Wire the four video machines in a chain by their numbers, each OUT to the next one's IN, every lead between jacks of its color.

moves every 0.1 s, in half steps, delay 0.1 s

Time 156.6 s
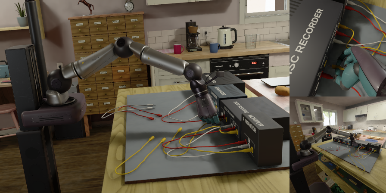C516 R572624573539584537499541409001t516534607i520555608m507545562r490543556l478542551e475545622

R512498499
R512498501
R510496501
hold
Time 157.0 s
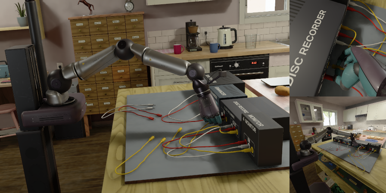C516 R574624573539584537498541409001t516534607i520555608m507545562r490543556l478542551e476547621

Rt502508496
Rt502510495i501490494
Rt502511494i501489493
Rt503513493i502487492
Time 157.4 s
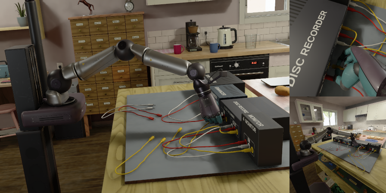C516 R574624573539584537498541409001t516535606i520555608m507545562r490543556l478542551e476547621

R502498504t503517490i502484489
R504498504t504521487i503480485
R506496502t505522486i505480484
R510496503i505479484
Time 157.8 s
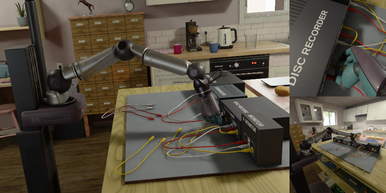C516 R575624573539584537499541409000t516535606i519555608m507545562r490543556l478542551e476548621

R514496503
R516496503
R520496502
R518494505
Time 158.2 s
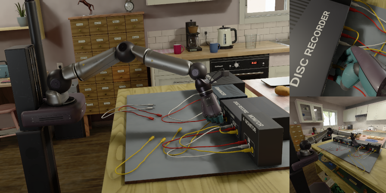C516 R577623574539584537498541409000t515535606i519556608m507545562r490543556l478542551e477550619

R512492505
R509492507
R506496506
R502498504
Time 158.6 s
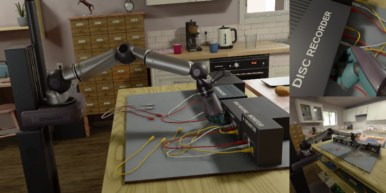C516 R577624574539585537498541409000t515536606i519556608m507545562r490543556l478542551e477551619

R496498500
R496498498
hold
hold
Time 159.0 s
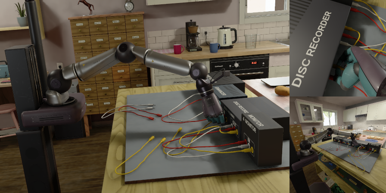C516 R577624574539584537499541409000t516535606i519555608m507545562r490543556l478542551e477550620

hold
R498498500t502511494i502488493
Rt499500500i500499500
R498498500t499498500i499502500
Rt500496500i498504500
Rt501494501i499507499m500499503r500499502l500499501
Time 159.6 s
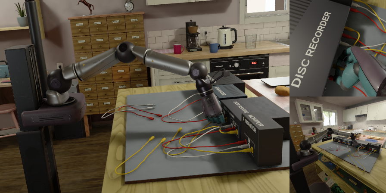C516 R577624573539584537499541409002t515534606i519557609m507545562r490543556l478542551e477550620

Rt502495500i499507499m500499506r500500504l500499504
Rt501500500i499504499r500499504l500499503
Ri499500500m500500506r500497504l501499505
R496492500t501502500i500499500m500500506r500498504
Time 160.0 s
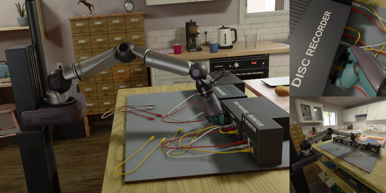C516 R577624574539584537499541409009t517529607i518564608m507544568r490542560l478540555e477550620

R492484499t501501500r500499505l501499504
R478472500t501498500i500502500l500500502
R460462497m500500501l500500502
R442464497498492498500t500498500r500500501l500500501e472436530
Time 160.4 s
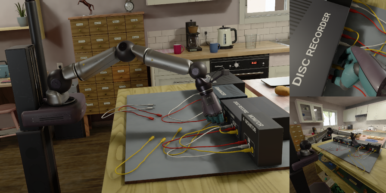C516 R575621573539584537499541409009t518530607i518564608m507544573r490540565l479539559e475545621

R429472494492480499500e466428527
R427486492488468497500e461428517
R429494492486460497500
R435500491484456497500
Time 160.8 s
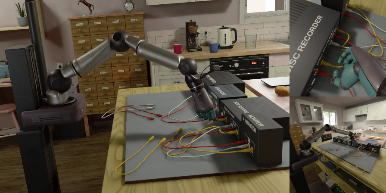C516 R564617572536585538510537408011t518529607i518565608m507544574r490540566l479539560e469533624

R439502493484456495500
R443502492484456495500
R443502492485456493500
R445502490485456493500
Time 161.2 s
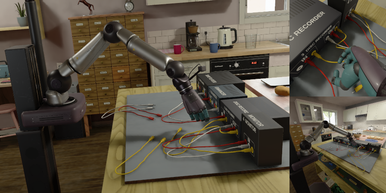C516 R554618571529588538534528410011t518529607i518565608m507544574r490540566l479539560e462523619

R445504490487456491500
R447504492487456491500
R447504492487456489500
R447504492487454489500
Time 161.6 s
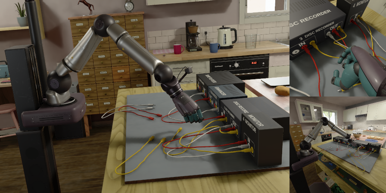C516 R545619569523590538557519420011t518529607i518565608m507544574r490540566l479539560e453515606

R447504492489454489500
R447502492489454487500
R447502492491456487500
R451500494493458487500
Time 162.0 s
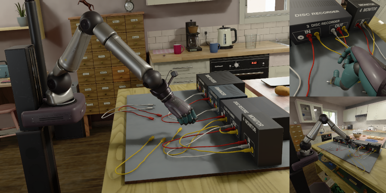C516 R536620568519591538577510437011t518529607i518565608m507544574r490540566l479539560e441513587

R456500496495462486500
R466500497495470488500
R474500496497478492500
R484498497498486494500
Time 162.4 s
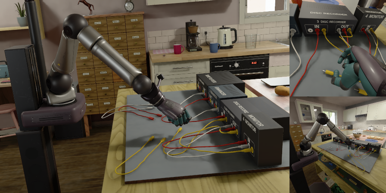C516 R529620566518591538589502454011t518529607i518565608m507544574r490540566l479539560e430515573

hold
hold
R496498502
hold
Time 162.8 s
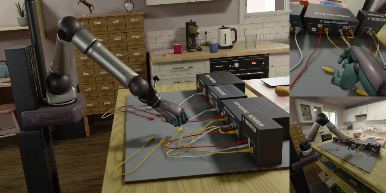C516 R528620566518591539591500458011t518529607i518565608m507544574r490540566l479539560e428516571

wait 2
R500508506
R503520512500498500500
R506538520
R508548525t500505500i500495500
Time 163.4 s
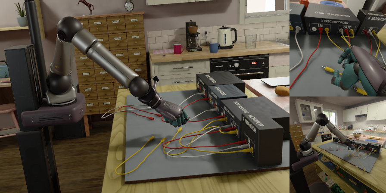C516 R528622567518591539591500458011t518529607i518565608m507544574r490540566l479539560e429518569

R508552525
R506548522i501495500
R503536514t500502500i501495500
R501522508i501495500
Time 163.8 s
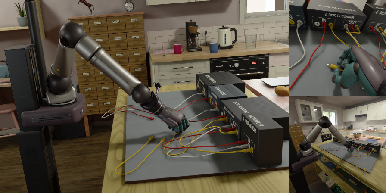C516 R530630571517590539591500459003t518533607i518560608m507544574r490540566l479539560e432524564

R500510504t500502500i500495500
Rt500500499i500498499
Rt500507496i501493495m500500498r500500498l500500498
Rt501512493i502488492m500500497r500500497l501500497
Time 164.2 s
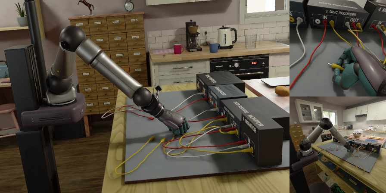C516 R530632571518590539591500459002t518533606i519557608m507544574r490540566l479539560e432525564

Rt502514493i503487492m500500497
Rt502514493i501486492m500500497r500500497l501501497
Ri498487493m500500497r500500497
Rm500500497l500500498
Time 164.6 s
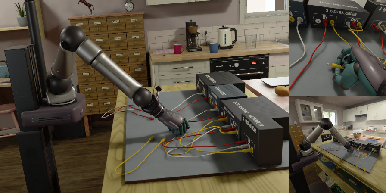C516 R530632571518590539591500459000t517535605i519555607m507544570r490540562l479540556e432525564

R496498500m500500497r500500497l500500498
R496492500
R498478502m500500497r500501497l500501498
R498458504t502513493m500500497l500501498
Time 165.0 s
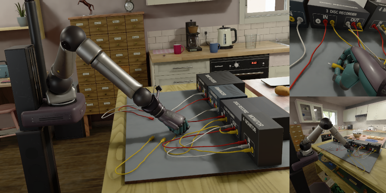C516 R530632571517591539591500459000t518535605i519555607m507544566r490540559l479540554e432524564

R503440514500504502500t501509496i501491495l500501498
R513434535502516506500t501505498i501495497m500501498r499501498
R525440558503526510500l500501499
R532456578505534514500t501506497i501494497r500501499
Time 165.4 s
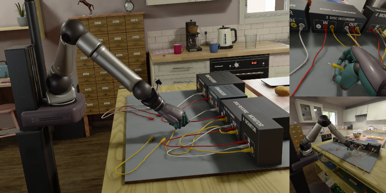C516 R531623574518591539589502455000t518535606i519556608m507545563r490541556l478541551e435514578

R537472585507538513500t501508496i501492495r500502500
R537482587507540513500t501510495i501490494e566474675
R539486587507542511500t502512494i503488493e558490674
R539486589509542511500t502513493i503487492e550506675
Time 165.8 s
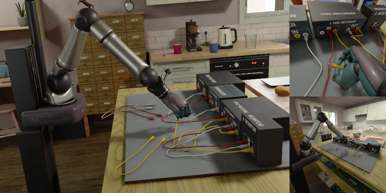C516 R537619588518591538577511437000t518535606i519556607m507545563r490543556l478542551e445509606

R539488591509542511500t502514493e544520677
R539488593511544511500i503487492
R539488593511544511500
R541488593513544509500t502512494i503488493r500500499
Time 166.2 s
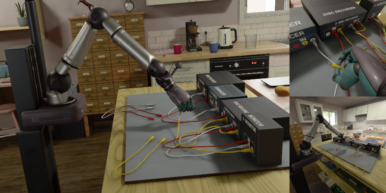C516 R544617603522590539558520421000t518535606i519556607m507545563r490543556l478542551e451513635

R541488593513542509500t501507497i502492496
R541488593513542507500t501505498i501494497
R539490593513544507500
R539490593515544507500t501507497i501493496
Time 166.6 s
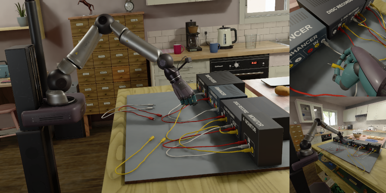C516 R551615619526588539536528411001t518535606i519556608m507545563r490543556l478542551e452522654

R541494591515544507500
R543504587516542505500t501508496i502492495
R542518579514538503500t501510495i502490494
R537536559512528501500t502511494i502489493
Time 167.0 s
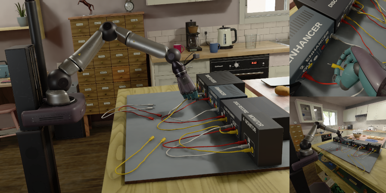C516 R558615635533586539512537408001t518535606i519556608m507545563r490543556l478542551e455532664

R529548536508518501500t502513493i502488492
R519546515t502514492i503487491
R512534503t501510495i502490494
R504520500t501505498i501494497
